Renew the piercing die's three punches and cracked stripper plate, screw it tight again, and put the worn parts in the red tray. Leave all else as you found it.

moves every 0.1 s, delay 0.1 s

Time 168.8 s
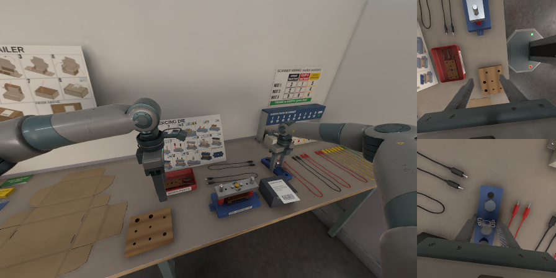C530 R599642407500600500591500541054e623549329 L461596332500600500529500404076e381540304

R499484499
R499467498
R497445497e501476496
R491425494501499500500e503468492
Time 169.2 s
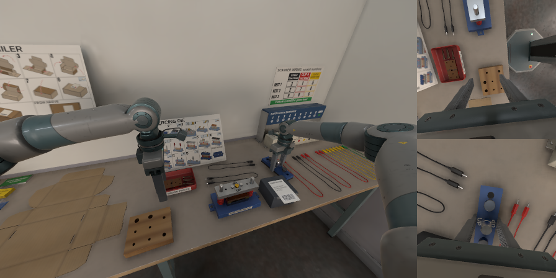C530 R598635406500600499591500541054e624546327 L460596331500600499529500404076e380539303

R481414486502492500500e504465491
R471418478501485500500e504469490
R461430471501477500500e504473490
R454443466500472500500e502478492
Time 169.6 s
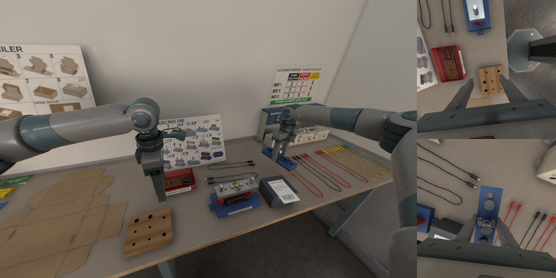C530 R592615401500600500585500552054e627536323 L460596331500600500529500404076e380539304

R448454461500470500500e500480494
R445462458500470500500e498483496
R442470455501467500500e496486499
R441477454501464500500e493487502
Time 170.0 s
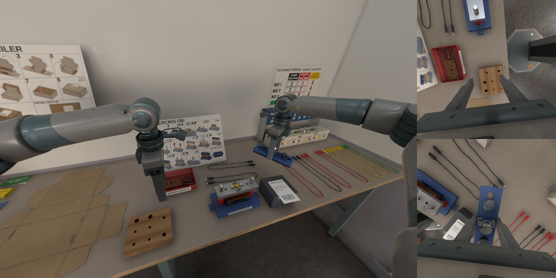C530 R576605389500600500563500577054e628531321 L460596331500600500529500404076e380539303

R440484453500463500500e489489506
R439487453500463501500e485490510
R439489453500464500500e481490513
R439490453500464500500e478489515
